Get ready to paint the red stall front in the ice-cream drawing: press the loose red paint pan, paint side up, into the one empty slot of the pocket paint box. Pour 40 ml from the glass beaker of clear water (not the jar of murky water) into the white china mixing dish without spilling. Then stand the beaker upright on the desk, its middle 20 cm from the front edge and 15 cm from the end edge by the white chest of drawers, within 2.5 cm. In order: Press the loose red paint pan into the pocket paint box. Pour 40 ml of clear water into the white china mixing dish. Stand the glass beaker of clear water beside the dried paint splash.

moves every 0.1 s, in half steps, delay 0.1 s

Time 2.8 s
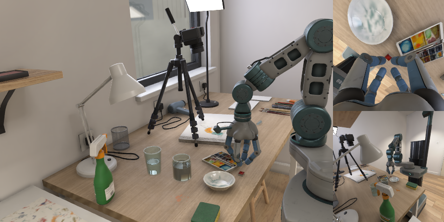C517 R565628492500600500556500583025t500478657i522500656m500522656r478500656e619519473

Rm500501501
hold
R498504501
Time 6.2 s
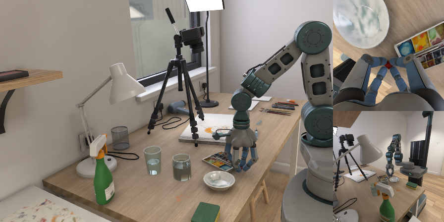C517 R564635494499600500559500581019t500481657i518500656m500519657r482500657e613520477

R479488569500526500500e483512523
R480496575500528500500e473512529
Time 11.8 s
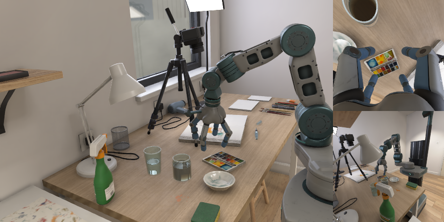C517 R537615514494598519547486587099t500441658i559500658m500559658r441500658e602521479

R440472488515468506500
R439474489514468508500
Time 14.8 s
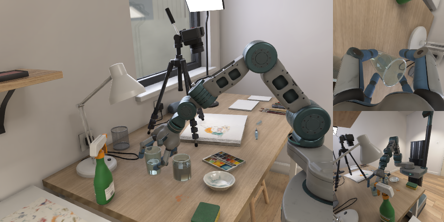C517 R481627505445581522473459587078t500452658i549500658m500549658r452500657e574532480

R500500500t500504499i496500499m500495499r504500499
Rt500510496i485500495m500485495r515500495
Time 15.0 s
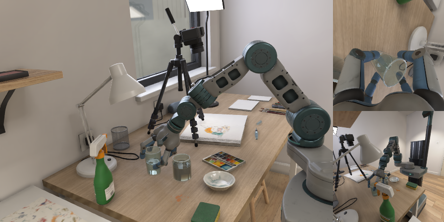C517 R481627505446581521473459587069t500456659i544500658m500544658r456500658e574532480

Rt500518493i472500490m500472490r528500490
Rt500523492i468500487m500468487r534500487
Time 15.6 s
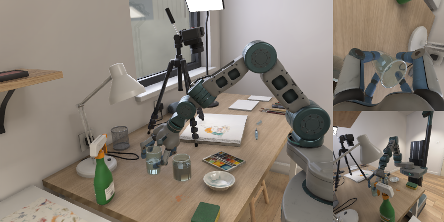C517 R481627505446581521473459587064t500457657i540500656m500540656r457500657e574532480

R507452496498500497500
R514436492498500492500
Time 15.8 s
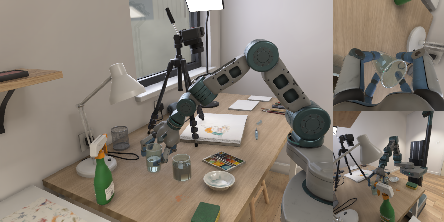C517 R482623505446581521473459587064t500457657i540500656m500540656r457500657e576531480

R524426486495500487500
R538424481492500482500
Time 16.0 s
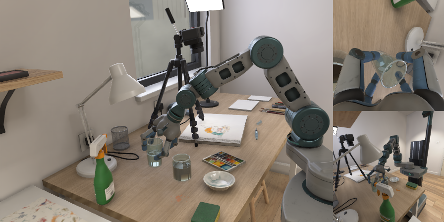C517 R484616504449584520471461588064t500457657i540500656m500540656r457500657e578529479

R551426476492500477500
R563432469490500474500i473499490m499472489r533499487
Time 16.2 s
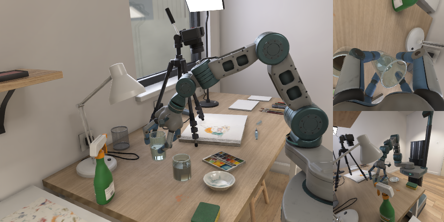C517 R488609502455588518469466589064t500457657i540500656m500540656r457500657e582526479

R571444462489500472500i473499490m498472489r533499487
R579456460489500472500i473499490m498472489r533499487
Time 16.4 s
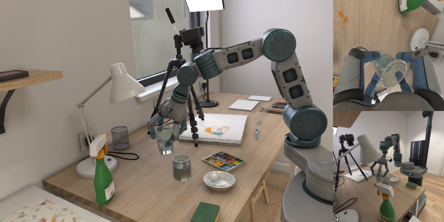C517 R495602499463592514466472590064t500457657i540500656m500540656r457500657e587524478

R584472457489500472500i473499490m498472489r533499486
R586486456489500472500i473498490m498472489r533498486
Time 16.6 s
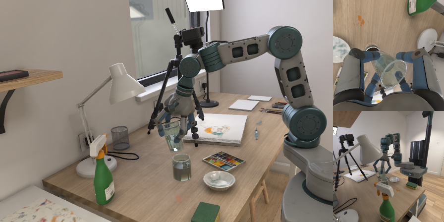C517 R504598494472596511463479591064t500457657i540500656m500540656r457500657e591522477

R586498456489500472500i473498490m498472489r533498486
R586510456489500472500i473498490m498472489r533498486
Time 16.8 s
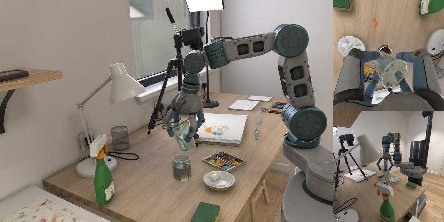C517 R513597490482598507462486591064t500457657i540500656m500540656r457500657e594521476

R587520458489500472500i473498490m498472489r533498486
R587528458489500472500i473498490m497472489r533498486
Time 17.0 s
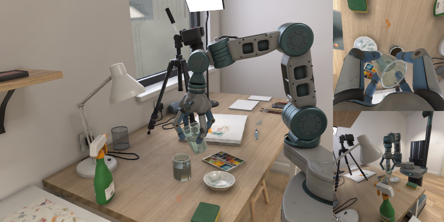C517 R522599485491600504461493592064t500457657i540500656m500540656r457500657e598520475

R584532457489500472500i473498490m497472489r533498486
R582536458489500472500i473498490m497472489r533498486
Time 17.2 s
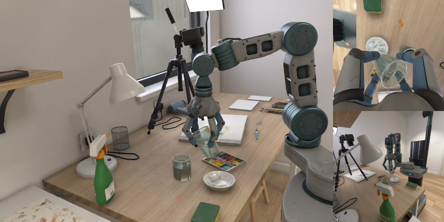C517 R531602481501600500460500592064t500457657i540500656m500540656r457500657e600520475

R580538462490500474500i473498490m497472489r533498486
R572538464489500476500i473498490m497472489r533498486
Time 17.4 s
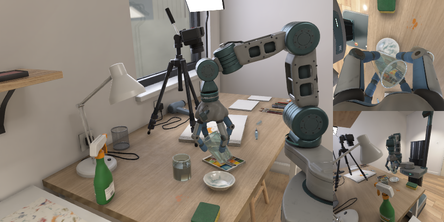C517 R540606477510599497461507592064t500457657i540500656m500540656r457500657e602519475

R561534470490500478500i474497490m497472489r533498486
R546530476492500482500i474497490m497472489r534497486
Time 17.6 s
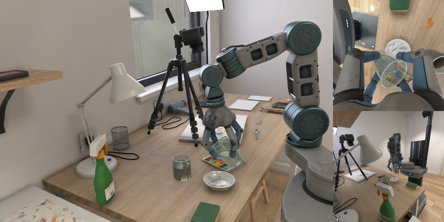C517 R547610473518598493462513591064t500457657i540500656m500540656r457500657e603519475

R532522484495500487500i474497490m497473489r534497486
R516512491i474497491m497473490r534497486
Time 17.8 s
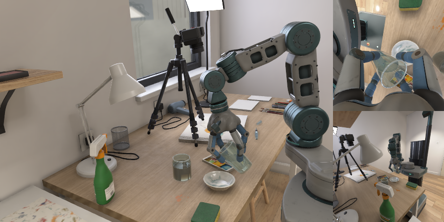C517 R552613471523597491462517591064t500457657i540500656m500540656r457500657e602519475

R507504496t500522492i474497491m496473490r534497486
R502500499i474497491m496473490r534497486
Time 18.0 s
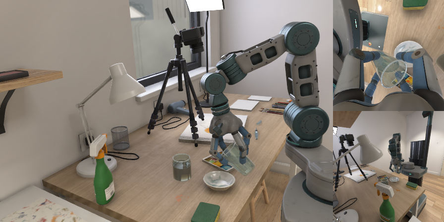C517 R553614470525596491463518591064t500457657i540500656m500540656r457500657e602520475

Ri474497491m496473490r534497486
Ri474497491m496473490r534497486
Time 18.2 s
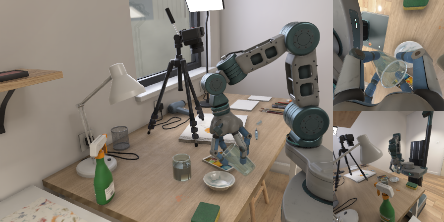C517 R553614470525596491463518591064t500458657i540500656m500540656r457500657e602520475

Ri474497491m496473490r534497485
Ri475497491m496473490r534497485
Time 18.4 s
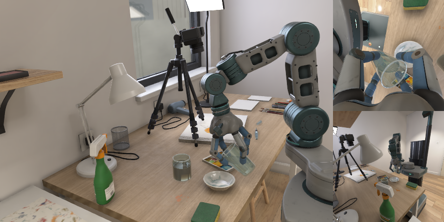C517 R553614470525596491463519591064t500458657i540500656m500540656r457500657e602520475

Ri475497491m496473490r535497485
Ri475497491m496473490r535497485
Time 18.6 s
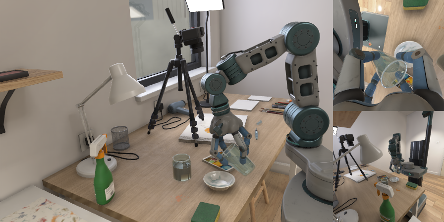C517 R553614470525596491463519591064t500458657i540500656m500540656r457500657e602520475

Ri475497491m496473490r535497485
Ri475497491m496473490r535497485
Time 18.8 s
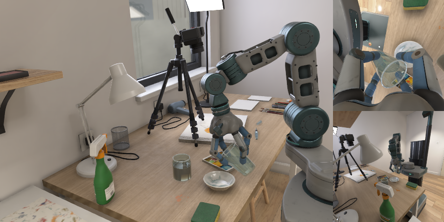C517 R553614470525596491463519591064t500458657i540500656m500540656r457500657e602520475

Ri475497491m496474490r535497485
R500500500499502498500i475497492m496474490r535497485
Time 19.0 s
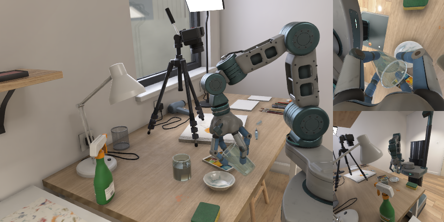C517 R553614470525596491463519591064t500458657i540500656m500540656r457500657e602520475

R498514501495502491500i475496492m496474490r535497485
R497530502492500486500i475496492m496474490r535497485e452516513
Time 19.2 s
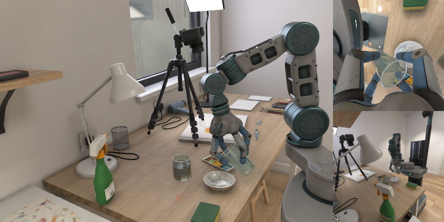C517 R553614470526596490464519591064t500458657i540500656m500540656r457500657e601520475

R497538502492500482500i475496491m495474490r535497484
R499536503491500480500i476496491m495474490r535497484
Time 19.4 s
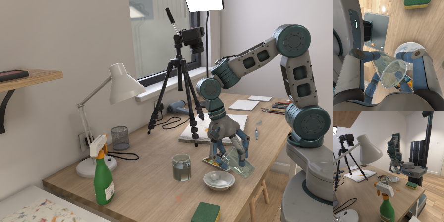C517 R553618470531594487465524590064t500458657i540500656m500540656r457500657e596521476

R496528500493500483500i476496491m495474490r536496484
R497522499495500487500i476496492m495474491r535496485
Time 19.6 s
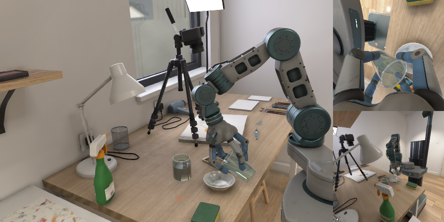C517 R553622471538591484467530590064t500458657i540500656m500540656r457500657e590523478

R500514500497500490500i476496492m495474491r535496485
R498510501497500490500i476496492m495474491r535496485
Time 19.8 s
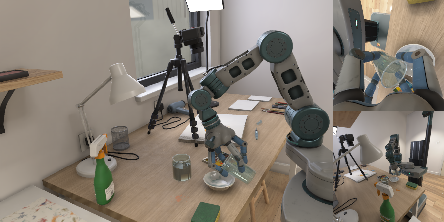C517 R553624470542589483468532589064t500458657i540500656m500540656r457500657e585525479

R498506501496500489500i476496492m495474491r535496485
R498504501494500490500i476496492m495474491r535496485
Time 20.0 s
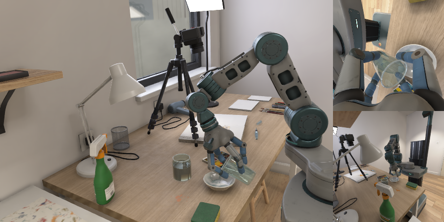C517 R553625471545587482469534589064t500458657i540500656m500540656r457500657e582526479

R497504502494500490500i476496492m495474491r535496485
R498502501497500490500i476496492m495474491r535496485
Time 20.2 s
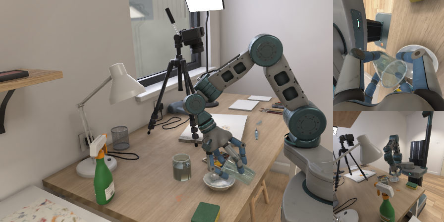C517 R553625471549585480471538588064t500458657i540500656m500540656r457500657e579527480

R498502501497500490500i476496492m495474491r535496485
R498500501496500489500i477496492m495475491r535496485
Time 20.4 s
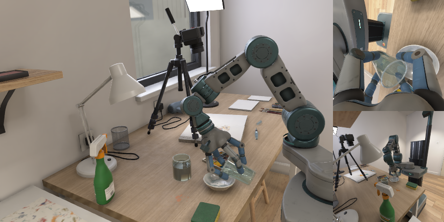C517 R553625471552583479472539588064t500458657i540500656m500540656r457500657e576528481

R497498502496500489500i477496492m495475491r535496485
R497496502496500489500i477496492m495475491r535496485
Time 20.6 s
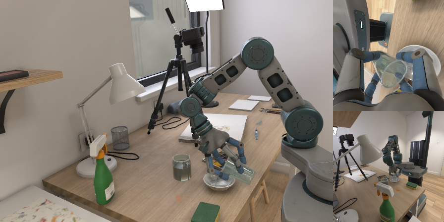C517 R552625471555580478474542587064t500458657i540500656m500540656r457500657e573529482

R498496501494500490500i477496492m495475491r535496485
R498496501495500491500i477495492m494475491r535496485
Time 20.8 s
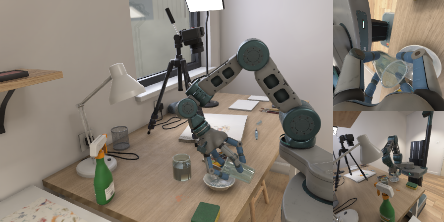C517 R552625471558578477475544586064t500458657i540500656m500540656r457500657e570530482

R498498501498500492500i477495492m494475491r535496484
Ri477495492m494475491r535496484
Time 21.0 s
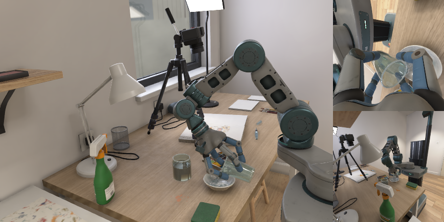C517 R552625471560576475477546586064t500458657i540500656m500540656r457500657e567531483

Ri477495493m494475491r535496485
R502498499501500502500i477495493m494475491r535496485
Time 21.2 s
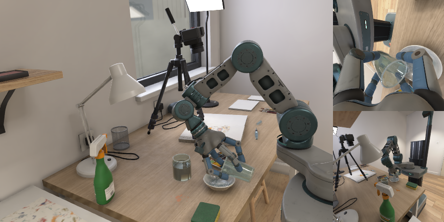C517 R552625471561575475478547586064t500458657i540500656m500540656r457500657e566532483

R503496498505500513500i477495493m494475491r535496485
R507494496511500528500i477495492m494475491r535496484
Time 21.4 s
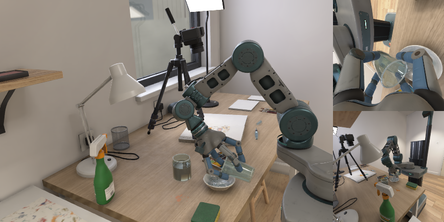C517 R552625471560576476477546586064t500458657i540500656m500540656r457500657e566532483

R510484497513500536500i477495492m494475491r535495484
R508476498514500538500i478495492m494475491r535495484
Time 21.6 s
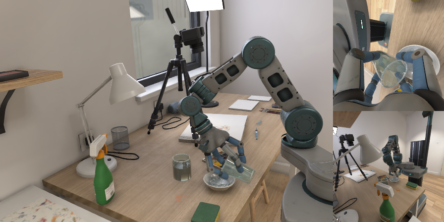C517 R553624471551584479472539588064t500458657i540500656m500540656r457500657e574529481

R505474497516500537500i478495492m494476491r535495484
R505474497515500535500i478495493m494476492r535495485
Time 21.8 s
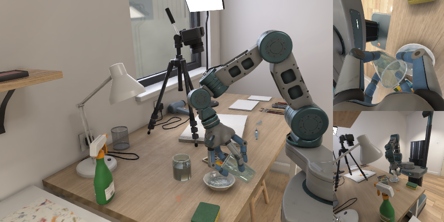C517 R553622471539591484467530590064t500458657i540500656m500540656r457500657e585525479

R505474497513500536500i478495493m494476492r535495485
R504478500512500534500i478495493m494476491r535495484
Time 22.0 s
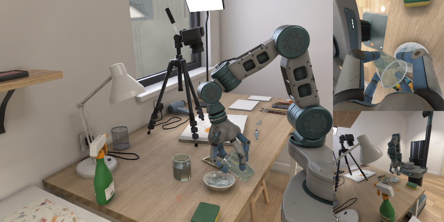C517 R553619470523597490463518591064t500458657i540500656m500540656r457500657e601520476

R503486501510500522500i478495493m494476491r535495484
R500494500505500509500i478495493m494476491r535495484
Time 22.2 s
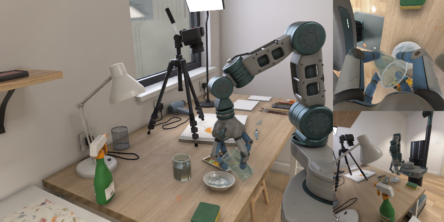C517 R554618470514599494462512592064t500458657i540500656m500540656r457500657e606520475

Ri478495493m493476492r535495485
Ri478495493m493476491r535495484
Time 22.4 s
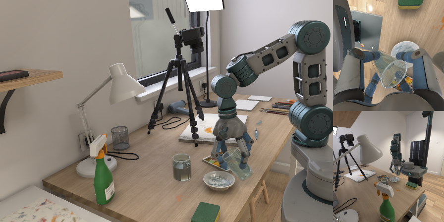C517 R553618470513599495462510592064t500458657i540500656m500540656r457500657e609519475

Ri479495493m493476491r535495484
Ri479494493m493476491r535495484
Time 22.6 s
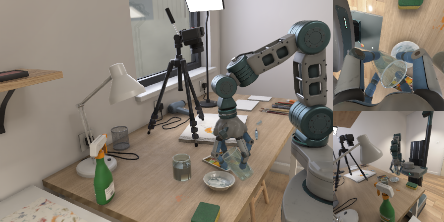C517 R553617470513599495462510592064t500458657i540500656m500540656r457500657e609519475

R500498500i479494493m493476491r535495484
Ri479494494m493476492r535495485
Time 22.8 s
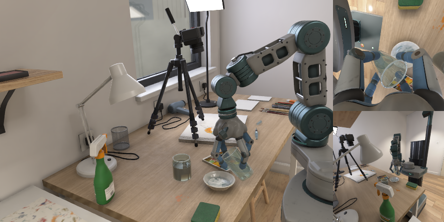C517 R553617470513599495462510592064t500458657i540500656m500540656r457500657e609519475

Ri479494494m493477492r535495485
Ri479494494m493477492r535495485
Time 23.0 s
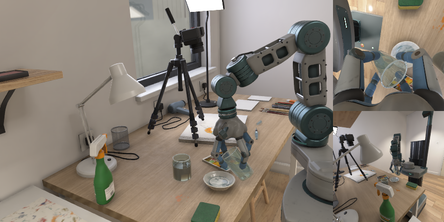C517 R553617470513599495462510592064t500458657i540500656m500540656r457500657e609519475

Ri479494493m493477492r535495484
Ri479494493m493477492r535495484
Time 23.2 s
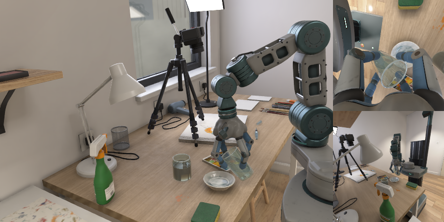C517 R553617470513599495462510592064t500458657i540500656m500540656r457500657e609519475

R497496499i479494493m493477492r535495484
R489488497500496504500i479494493m493477492r535495484
